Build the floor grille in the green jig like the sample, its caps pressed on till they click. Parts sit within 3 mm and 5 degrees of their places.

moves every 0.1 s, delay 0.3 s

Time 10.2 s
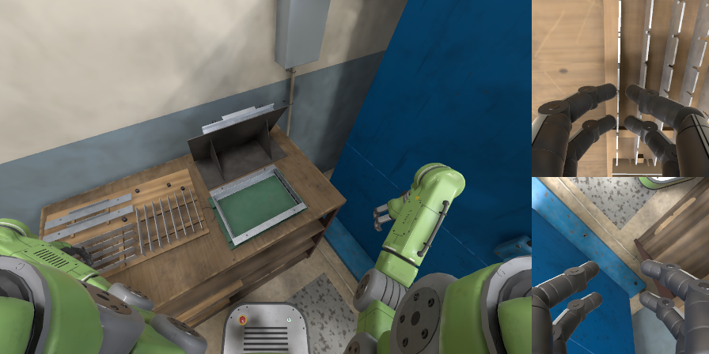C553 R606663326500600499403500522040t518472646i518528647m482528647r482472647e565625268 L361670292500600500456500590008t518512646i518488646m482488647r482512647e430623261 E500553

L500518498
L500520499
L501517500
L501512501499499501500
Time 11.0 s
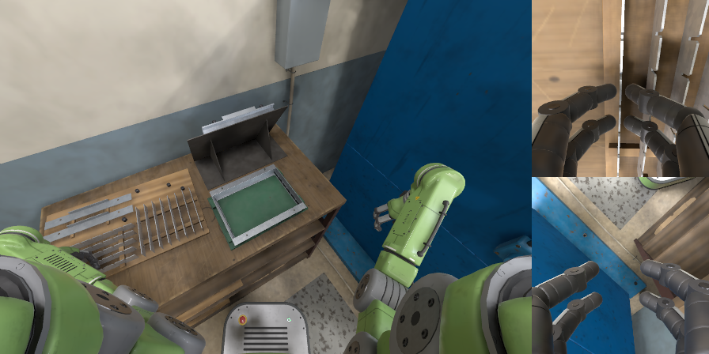C553 R606663326500600500403500522040t518472646i518528647m482528647r482472647e565625268 L360679291500600499455500590008t518512646i518488646m482488647r482512647e431627261 E500553

L501501501t500498500i500502500m500503500r500497500
Lt500495500i500505500m500505500r500495500
Lm500505500r500495500
Lt500495500i500505500m500505500r500495500
Lt500499499i500501499m500502499r500498499
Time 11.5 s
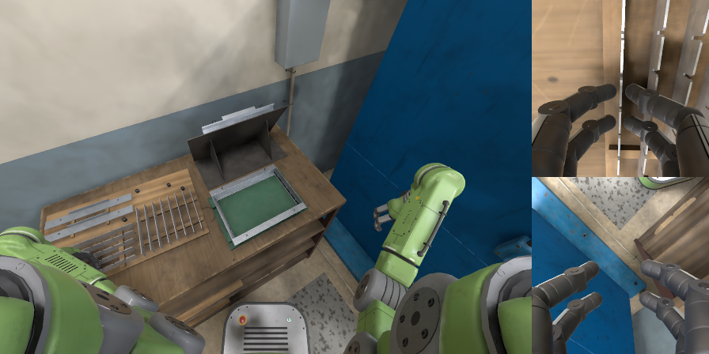C553 R606663326500600500403500522040t518472646i518528647m482528647r482472647e565625268 L360679291500600500456500590006t518511646i518489646m482489647r482511647e431627261 E500553

Lt500489494i500517491m500518491r500482491
Lt500478487i500532479m500533478r500468479
Lt500471480i500540469m500541468r500460468
Lt500472481i500539470r500461469
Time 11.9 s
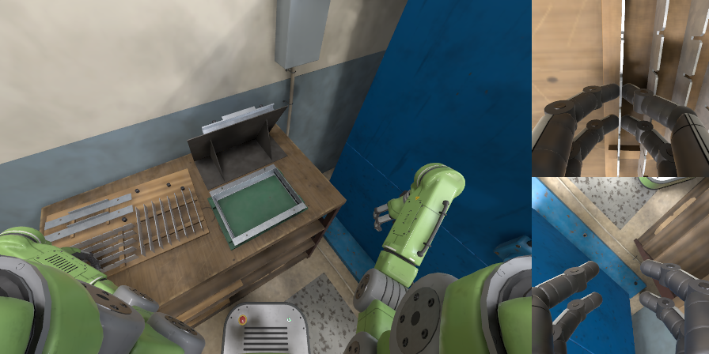C553 R606663326500600500403500522040t518472646i518528647m482528647r482472647e565625268 L360679291500600500456500590000t518507646i518493646m482493647r482507646e431627261 E500553

Li500538471m500539470r500461470
Lt500473482
L501493501
L501481501
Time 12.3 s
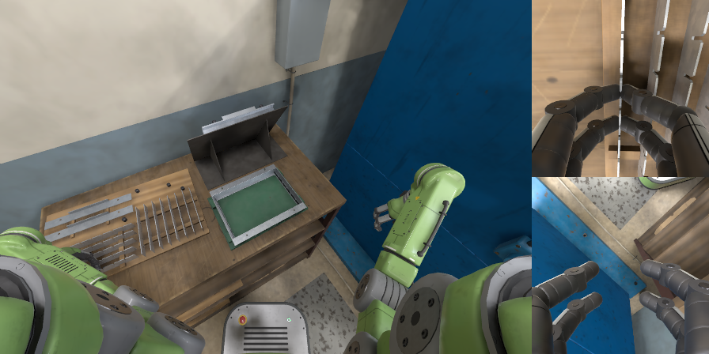C553 R606663326500600500403500522040t518472646i518528647m482528647r482472647e566625268 L360680291500600500456500590000t518505645i518494645m482494646r482505645e431627261 E500553

L503471502
L507466505
L516469511
L528477519
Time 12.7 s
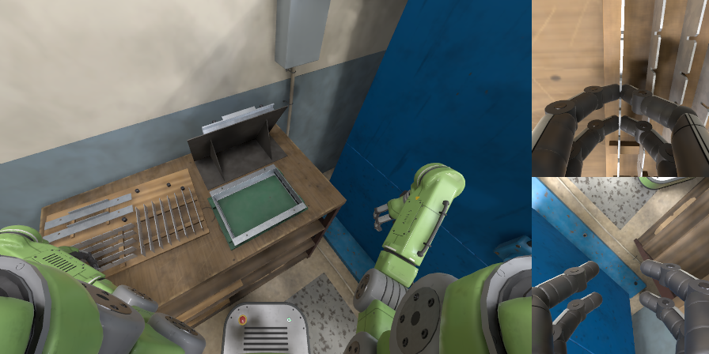C553 R606662326500600500403500522040t518472646i518528647m482528647r482472647e566625268 L361672291500600500456500590000t518505645i518494645m482494646r482505645e431624261 E500553

L538487526
L544494530500499500500
L546499532
L546501532500499499500e516500499
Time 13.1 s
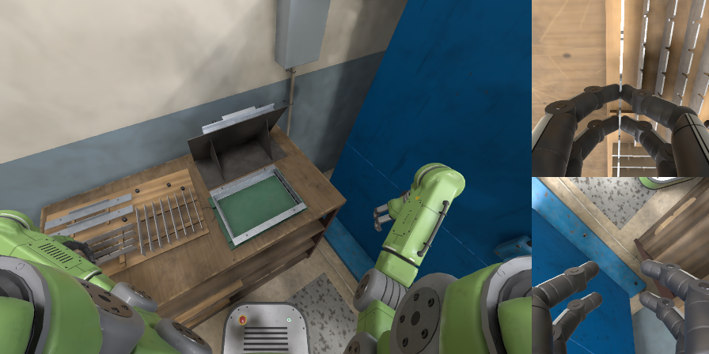C553 R606663326500600500403500522040t518472646i518528647m482528647r482472647e565625268 L371662298499600500456500590000t518505645i518494645m482494646r482505645e436621261 E500553

L546501532e513499499
L547501532e511500500
Re497501496 L547502532e510498500
L547501532500499499500e507499502
